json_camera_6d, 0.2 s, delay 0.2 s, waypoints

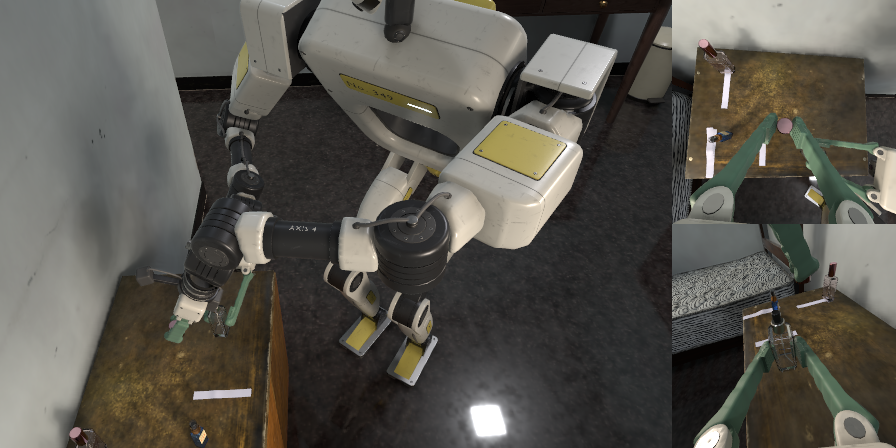R -255 206 1099, -14 93 -32, -99 -12 11, 31. L -311 203 981, -45 60 66, 8 -71 70, 22. Camera 1030, 0 -70 -71
{"right": {"position": [-0.255, 0.206, 1.099], "rotation": [-0.061, -0.336, -0.940, -0.988, -0.116, 0.106], "gripper": 0.031}, "left": {"position": [-0.311, 0.203, 0.981], "rotation": [-0.889, -0.368, -0.273, 0.080, -0.712, 0.698], "gripper": 0.022}}

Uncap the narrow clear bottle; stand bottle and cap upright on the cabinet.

{"right": {"position": [-0.243, 0.234, 1.140], "rotation": [-0.056, -0.333, -0.941, -0.989, -0.108, 0.097], "gripper": 0.022}, "left": {"position": [-0.313, 0.278, 1.041], "rotation": [-0.881, -0.398, -0.255, 0.117, -0.706, 0.699], "gripper": 0.000}}
